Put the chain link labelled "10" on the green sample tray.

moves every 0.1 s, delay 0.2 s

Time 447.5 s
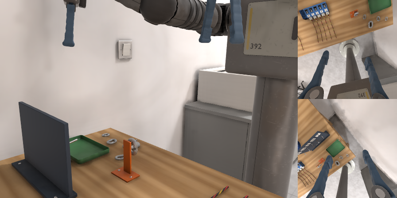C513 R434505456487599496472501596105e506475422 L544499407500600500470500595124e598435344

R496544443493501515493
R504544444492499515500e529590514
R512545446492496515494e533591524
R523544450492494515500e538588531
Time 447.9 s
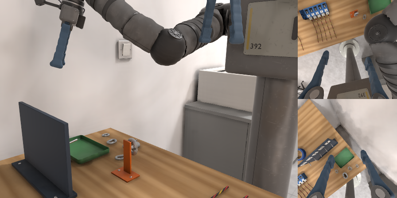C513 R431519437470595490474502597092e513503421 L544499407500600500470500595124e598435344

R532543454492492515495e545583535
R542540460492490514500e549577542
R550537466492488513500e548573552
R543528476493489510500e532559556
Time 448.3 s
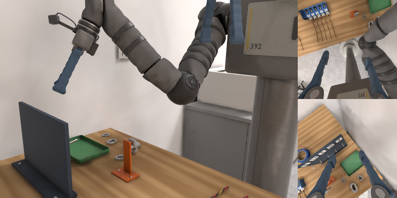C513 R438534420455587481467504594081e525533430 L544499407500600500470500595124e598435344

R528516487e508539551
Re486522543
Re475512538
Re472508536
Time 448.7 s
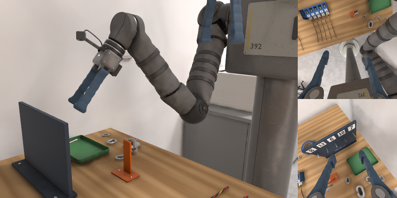C513 R451543413448580470457506590081e537553446 L544499407500600500470500595124e598435344

R511504498499497502496e491511531
R531513494498492505500e526520524
R551520490496488508492e559526520
R562522489495486510500e576527524
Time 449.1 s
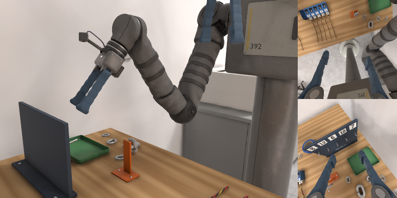C513 R453544412447579469455506589081e530557459 L544499407500600500470500595124e598435344

R566523489495486510497e578524534
R566522490496486510500e570520548
R564521490496486510497e562515556
R560520491496487509500e559508555
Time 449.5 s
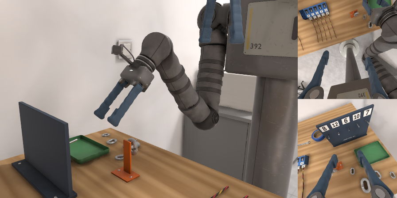C513 R474551408445571456441504581070e552566467 L544499407500600500470500595124e598435344

R551516492496489507500e552502545
R537512494496492505500
R523507496498495503500
R511504498499497501500
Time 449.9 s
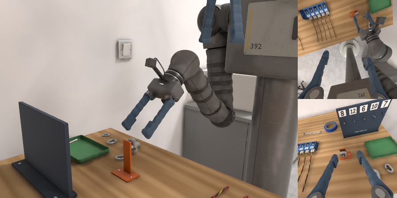C513 R493558405445563446430500572067e573570484 L544499407500600500470500595124e598435344

hold
hold
hold
R498502498
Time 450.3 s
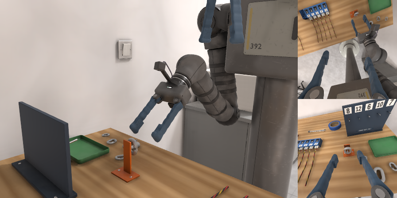C513 R497559405445562443428500569067e579569489 L544499407500600500470500595124e598435344

R495505495
R491510490
R488513487500499500492
R487514486
R488513487499500500485e493501496
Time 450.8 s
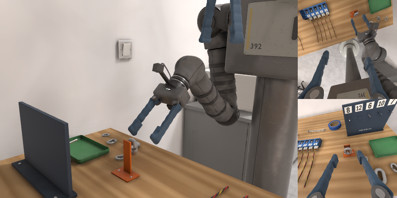C513 R496560403446562443428500569067e578569488 L544499407500600500470500595124e598435344

R491511489
R493508492
R496505496
R498503498
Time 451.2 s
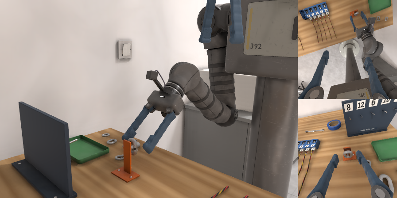C513 R492565399446562443428501569053e576570486 L544499407500600500470500595124e598435344

hold
R500500500500500500476
R500500500
hold
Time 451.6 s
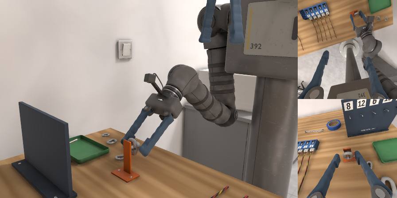C513 R491566397446561443428501569047e576570486 L544499407500600500470500595124e598435344

hold
hold
R500500500500500500495
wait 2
R503497503
R507495508
R514495515
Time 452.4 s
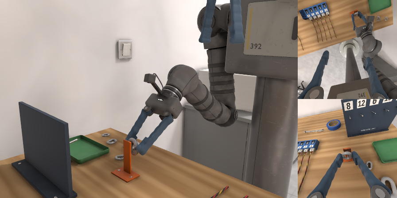C513 R491566397446561443428501569032e576570486 L544499407500600500470500595124e598435344

R517497521501500500500
R510499525504500497500e500501516
R498500527508499494500
R483502528512499489500
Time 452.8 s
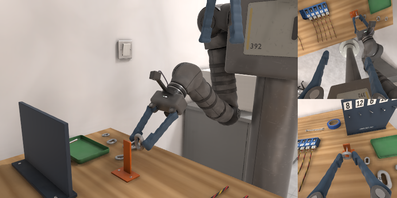C513 R495565403446562443428500569032e580569489 L544499407500600500470500595124e598435344

R472502528515499486500e422504493
R464503527517500484500e405498495
R460504525517500484500e396490502
R456506523517501484500e396481508
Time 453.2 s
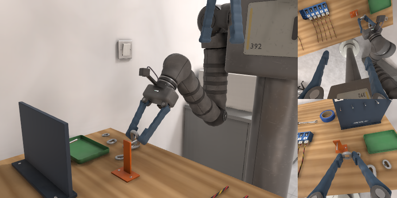C513 R490566412455575452427500568032e567571491 L544499407500600500470500595124e598435344

R453509522517501484500
R452510520517500483500
R452511520517500483500
R452511519517500484500
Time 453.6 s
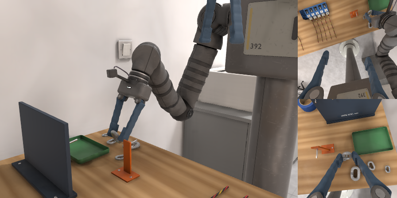C513 R475569420470590469427499569032e534566492 L544499407500600500470500595124e598435344

R453511519517500485500
R456510518515500486500
R461509516513501488500
R471507512510501491500
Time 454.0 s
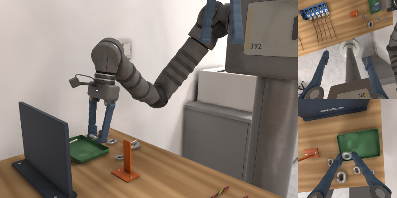C513 R459573426488599488427500568032e509553494 L544499407500600500470500595124e598435344

R481504508507500494500
R490502504
hold
hold
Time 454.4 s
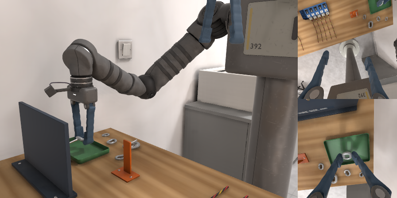C513 R450575430500600500427500569032e497543491 L544499407500600500470500595124e598435344

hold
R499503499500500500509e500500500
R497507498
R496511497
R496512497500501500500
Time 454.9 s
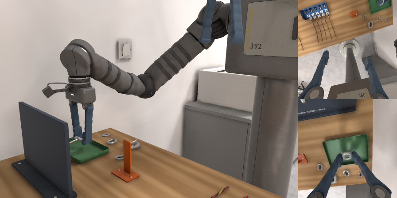C513 R449576430500600500427500568032e496543491 L544499407500600500470500595124e598435344

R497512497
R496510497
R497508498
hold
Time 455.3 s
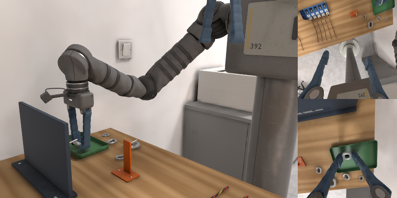C513 R448579429500600500427500569033e498544488 L544499407500600500470500595124e598435344

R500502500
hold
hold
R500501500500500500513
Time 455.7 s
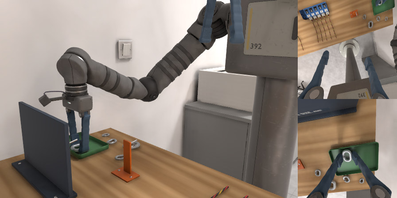C513 R447581429500600500428500569032e499545487 L544499407500600500470500595124e598435344

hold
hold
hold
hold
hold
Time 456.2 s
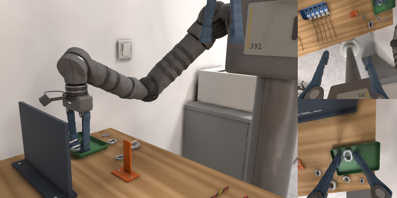C513 R447581429500600500428500569045e499545487 L544499407500600500470500595124e598435344

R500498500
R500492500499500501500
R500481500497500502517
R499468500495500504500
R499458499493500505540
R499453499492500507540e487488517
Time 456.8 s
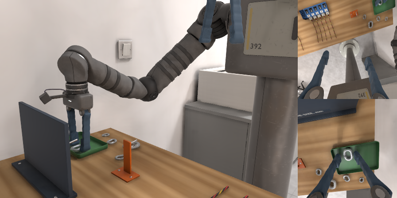C513 R447579429499600499428500569045e499545488 L544499407500600500470500595124e598435344

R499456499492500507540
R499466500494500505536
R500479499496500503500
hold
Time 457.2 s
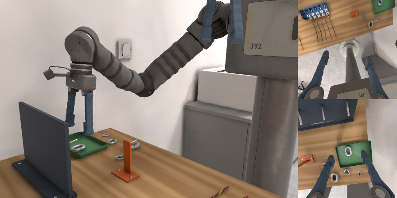C513 R446564428491599491428500569104e495541493 L544499407500600500470500595124e598435344

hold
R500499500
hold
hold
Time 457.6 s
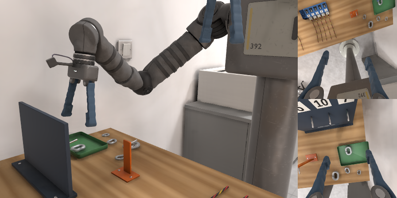C513 R447559428488598487428500569124e494540494 L544499407500600500470500595124e598435344

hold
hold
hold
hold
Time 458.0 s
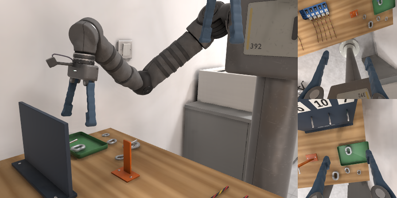C513 R447559428488598487428500569124e494540494 L544499407500600500470500595124e598435344

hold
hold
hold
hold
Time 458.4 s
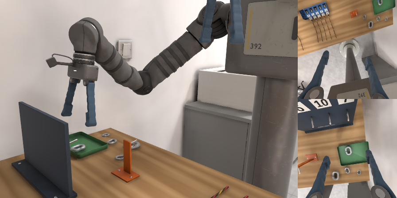C513 R447559428488598487428500569124e494540494 L544499407500600500470500595124e598435344

done
